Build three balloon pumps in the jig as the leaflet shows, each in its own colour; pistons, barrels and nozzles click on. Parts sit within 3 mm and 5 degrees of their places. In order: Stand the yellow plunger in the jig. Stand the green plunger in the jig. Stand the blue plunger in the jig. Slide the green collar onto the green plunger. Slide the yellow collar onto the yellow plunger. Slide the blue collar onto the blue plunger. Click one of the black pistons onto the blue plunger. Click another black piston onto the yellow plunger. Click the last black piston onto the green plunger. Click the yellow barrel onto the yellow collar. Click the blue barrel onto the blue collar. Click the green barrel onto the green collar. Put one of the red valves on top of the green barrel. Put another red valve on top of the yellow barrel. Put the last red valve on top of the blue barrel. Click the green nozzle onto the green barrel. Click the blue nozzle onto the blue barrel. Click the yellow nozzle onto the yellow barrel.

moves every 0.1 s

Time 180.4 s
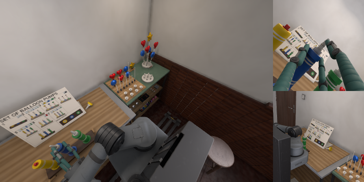C551 R380658270425467558525406478058e428625215

hold
hold
hold
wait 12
R500503500
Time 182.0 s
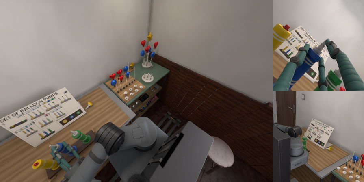C551 R380658270425467558525406478058e428625215

R500505500500500500518
hold
R500501500
hold
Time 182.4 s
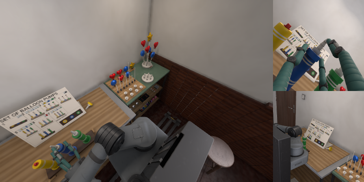C551 R381659270425467558525406478072e428626216

hold
hold
R501499499
R509495493
R515490488499500500500
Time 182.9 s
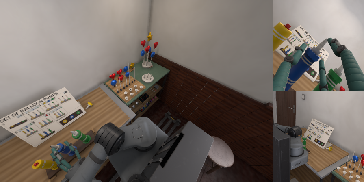C551 R382659269425467558525406478076e430625214

R513484489495502498500
R505480496491504495500
R490480510484507492500
R477483522478510490500
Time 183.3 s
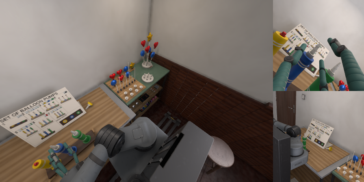C551 R383651268427481565517402491076e433606211

R471488534475511488500
R469493540475510487500
R469499544474508487500
R471504547473506488500
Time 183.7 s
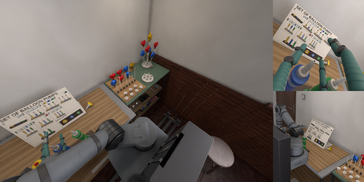C551 R371648284439523576499404528076e425573237

R471509548473503491500
R471514549474500493500
R476520550476497495500
R483525551478496496500
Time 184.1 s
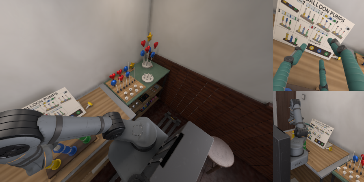C551 R359654306445556562490422562076e424559271

R493531550480496495500
R501534549480496494500
R509534548480495492500
R516531548481494491500
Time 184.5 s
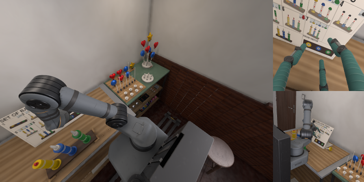C551 R359667327449577539481446582076e425558300

R520528549482493490500
R522525550482492489500
R523524551482493489500
R522523551483493489500
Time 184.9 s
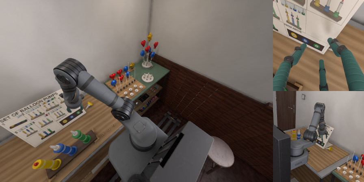C551 R369678349460591512466473590076e430562328

R520522549484494487500e498527554
R520521545485495485500
R518518536490498484500
R513512526496500486500
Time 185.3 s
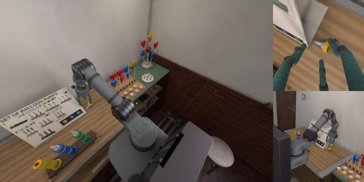C551 R378687368480597489458501591076e429577348

R506505512500500492500
hold
hold
R499500499
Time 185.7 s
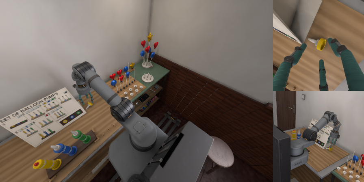C551 R380688372487599489459504591076e427581350

hold
hold
R499500499
R499500499
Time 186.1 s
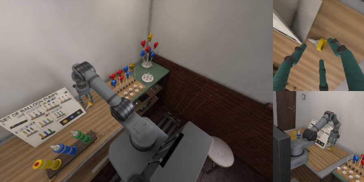C551 R379688372487599489458504591076e427581350

R499500499
hold
hold
hold
